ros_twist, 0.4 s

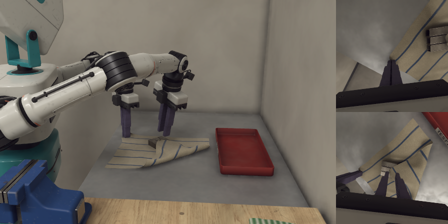R 491 80 70, -12 23 -97, 47 -85 -26, 22. L 363 211 13, 0 0 -100, 46 -89 0, 2. Base. Camera 334 -1080 505, 14 94 -30, 99 -15 0

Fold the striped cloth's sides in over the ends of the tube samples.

right_twist: {linear: {x: -0.118, y: -0.095, z: 0.025}, angular: {x: -0.06, y: -0.18, z: 0.95}}
right_gripper: {position: 0.022}
left_twist: {linear: {x: 0.000, y: 0.000, z: 0.000}, angular: {x: 0.00, y: 0.00, z: 0.00}}
left_gripper: {position: 0.000}
cmd_vel: {linear: {x: 0.000, y: 0.000}, angular: {z: 0.000}}
